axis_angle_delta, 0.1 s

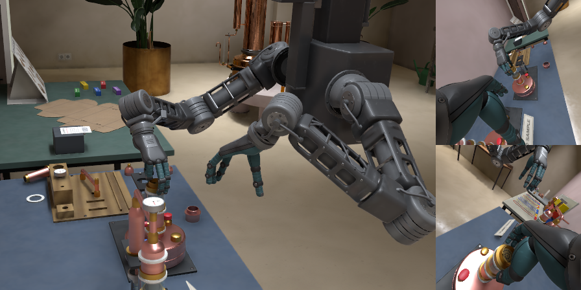R 514 31 226, -1 1 -100, -18 98 1, 63, tips 15 7 125, 24 86 126, 6 86 126, -10 41 60. L 390 300 332, 0 0 -100, -58 82 0, 96, tips 15 12 123, 21 -106 124, 4 -106 125, -13 -107 122. Base. Camera 839 1360 851, -33 -88 -35, -94 33 5

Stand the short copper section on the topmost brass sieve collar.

right position: 0.0 0.0 0.2; gripper: 6.3; thumb: 0.0 0.0 0.0; index: 0.0 0.0 0.0; middle: 0.0 0.1 0.0; ring: 0.0 -0.1 0.5
left position: 0.0 0.0 0.0
